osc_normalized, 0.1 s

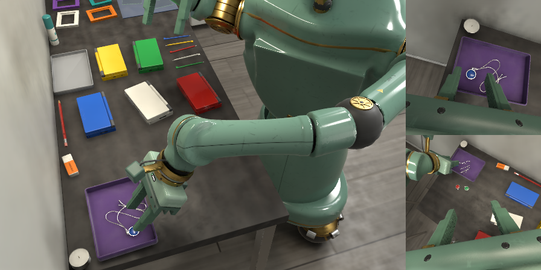R 465 -239 1096, 51 -1 -86, 0 -100 1, 60. L 728 -163 844, 45 -39 -80, -66 -75 0, 41. Camera 1016 137 1515, -59 -31 -75, -46 89 -1

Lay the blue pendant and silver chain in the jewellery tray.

[0.000, 0.000, 0.000, 0.000, 0.000, 0.000, -0.08, -0.061, 0.062, 0.106, 0.011, 0.003, 0.002, 0.07]
